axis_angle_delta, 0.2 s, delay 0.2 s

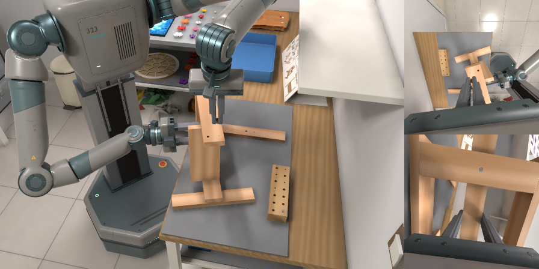R 429 182 958, 47 88 1, -6 2 100, 50. L 583 107 1179, -12 12 -99, -59 -80 -3, 6. Base. Camera 1152 -302 1818, -60 38 -71, 54 84 -1

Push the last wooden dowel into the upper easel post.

right position: 0.0 0.0 0.1; rotation: -0.10 -0.99 0.08 1.7; gripper: 4.0
left position: -1.8 -1.8 -1.1; rotation: -0.53 -0.62 0.58 14.9; gripper: 0.0
base: 0.0 0.0 0.0
